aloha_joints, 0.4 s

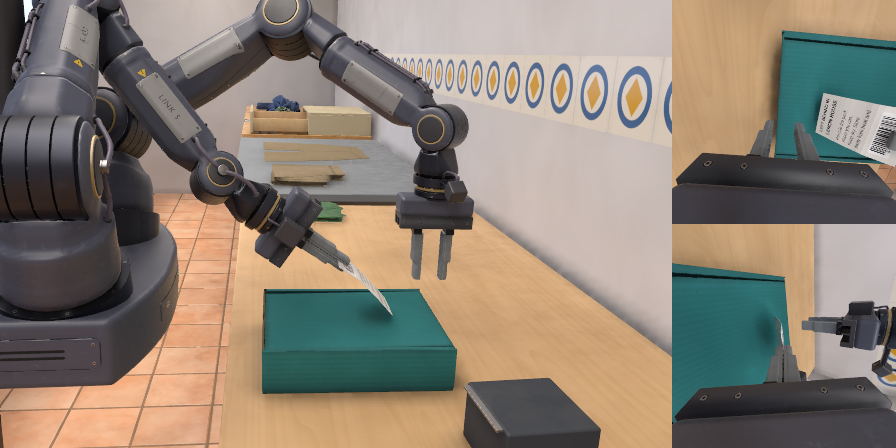R joints -93 76 -49 127 41 -19 -60, 424 14 154, 83 -4 -56, 56 -3 83, 0. L joints -14 62 11 68 -33 63 -54, 566 15 136, -1 0 -100, -100 5 1, 30. Torso joints 579. Base. Camera 274 -937 458, 14 96 -25, 99 -14 3
[-0.245, 1.083, 0.201, 1.184, -0.574, 1.095, -0.948, 0.27, -1.618, 1.335, -0.849, 2.223, 0.708, -0.334, -1.049, 0.00, 0.579, 0.000, 0.000, 0.000]

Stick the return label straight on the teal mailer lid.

[-0.245, 1.083, 0.200, 1.184, -0.574, 1.094, -0.947, 0.27, -1.600, 1.369, -0.828, 2.209, 0.718, -0.350, -1.031, 0.00, 0.579, 0.000, 0.000, 0.000]
